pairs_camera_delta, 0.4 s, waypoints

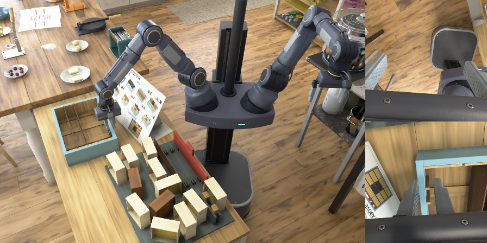R -345 23 1616, -2 72 70, -90 29 -33, 21. L 569 -90 1340, -2 72 70, -100 -4 1, 110. Base. Camera 1314, 2 -72 -70

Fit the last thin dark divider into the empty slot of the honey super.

R: position x=+138 y=+56 z=-46 rotation rx=+0.0 ry=-0.4 rz=-0.9 | L: rotation rx=-0.1 ry=-0.1 rz=+0.1 | base forward=+0 left=+0 turn_left=+0.0
